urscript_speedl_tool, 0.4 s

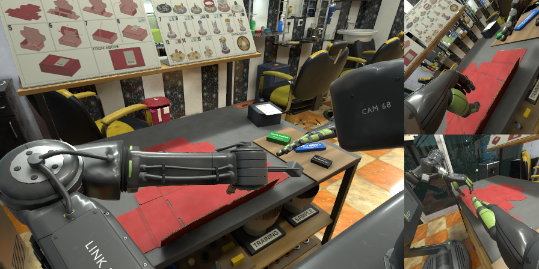R 306 396 521, -22 68 -70, -97 -9 22, 27, tips 55 104 74, 27 141 100, 4 150 106, -17 145 97, -40 123 85. L 56 407 469, -12 96 25, 5 26 -96, 31, tips 15 -24 125, 21 -69 126, 4 -70 126, -12 -69 122, -27 -70 109. Base. Camera 1366, -2 49 87, 100 3 0

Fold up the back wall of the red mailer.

speedl(in_tool([0.016, 0.037, -0.073, -0.07, 0.61, 0.54]), a=5) # right
rq_move(184) # right
set_thumb([0.000, 0.000, 0.000]) # right
set_index([0.000, 0.000, 0.000]) # right
set_middle([0.000, 0.000, 0.000]) # right
set_ring([0.000, 0.000, 0.000]) # right
set_little([0.000, 0.000, 0.000]) # right
speedl(in_tool([0.025, 0.104, -0.036, 0.24, -0.16, -0.41]), a=5) # left
rq_move(186) # left
set_thumb([-0.004, 0.005, 0.001]) # left
set_index([0.000, -0.008, 0.001]) # left
set_middle([0.000, -0.006, 0.001]) # left
set_ring([0.000, 0.000, 0.000]) # left
set_little([0.000, 0.000, 0.000]) # left
set_base([0.000, 0.000, 0.000])
